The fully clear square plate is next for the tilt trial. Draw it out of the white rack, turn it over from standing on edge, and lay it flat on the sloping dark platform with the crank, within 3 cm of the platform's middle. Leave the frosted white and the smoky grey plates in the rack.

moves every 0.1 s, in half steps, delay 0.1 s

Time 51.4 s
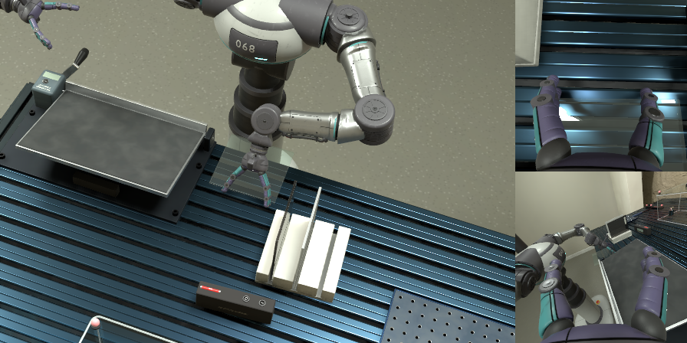C552 R423808579587507452452527417083t500450596i508549597m492549597e430804632 L522872523480577439407504536083t500550596i508451596m492451597e586832546

R502464500e500464500 L500464500m500499500e500462500
R500456500e500462498 L500456500e500460500
R500452500e500458498 L500452500e500458500
R500454500e500458498 L500454500e500458500
R500458502e500460500 L500458500e500458500
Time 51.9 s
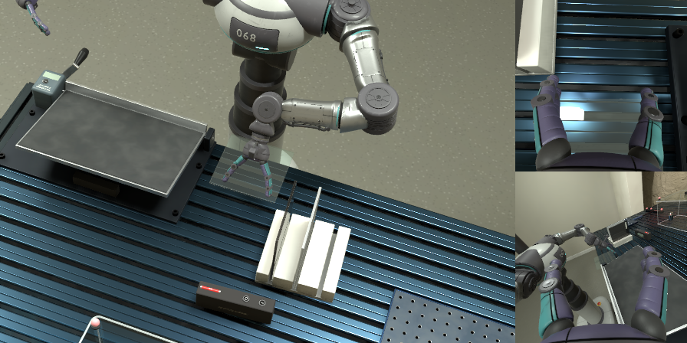C552 R423797579587507452452527417083t500450596i508549597m492549597e430794632 L522861523480577440407504536083t500550596i508451596m492451597e586822546

R500460502e500460500 L500460500e500460500
R500462500e500462500 L500462500e500462500
R500460500e500462500 L500462500e500462500
R500462500e500462502 L500462500e500462500
R502458500e500458500 L502456500e500458500
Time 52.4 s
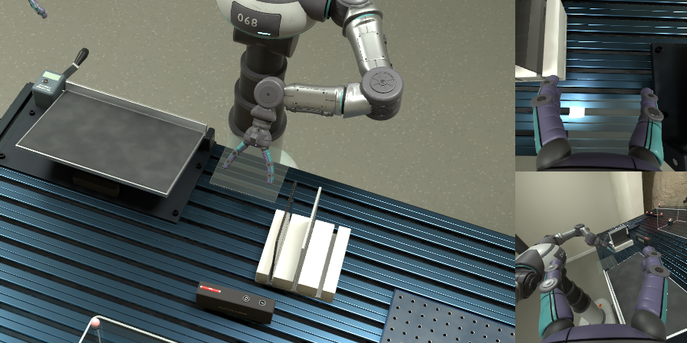C552 R423786579587507452452527417083t500450596i508549597m492549597e430783632 L522850523479577439407504536083t500550596i508451596m492451597e586811546

R502458500e500460500 L502458500e500460500
R500462500e500462500 L500464500e498462500
R500462500e500460500 L500462500e498462500
R500462500e500460500 L500460500e500462500
R500458502e500460500 L500458500e500460500
